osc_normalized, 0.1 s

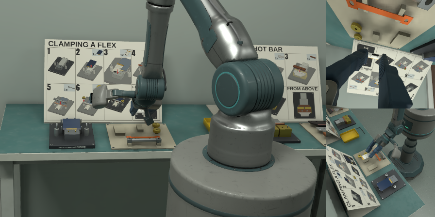R 605 134 89, 80 -1 -59, 5 100 6, 33. Camera -1053 498 727, 90 -25 -34, -24 -97 7

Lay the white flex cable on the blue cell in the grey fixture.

[-0.037, 0.143, 0.012, -0.018, 0.006, 0.007, 0.46]
